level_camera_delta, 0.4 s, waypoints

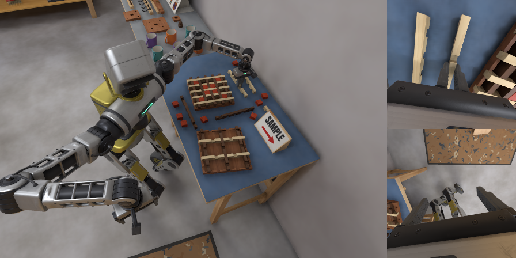R -160 792 194, 0 100 0, -86 0 -51, 110. L 312 960 988, 0 100 0, -93 0 -36, 13. Base. Camera 983, 3 83 56, 100 -3 0

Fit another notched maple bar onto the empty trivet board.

R500500500 L499478495500498500487 B500500500
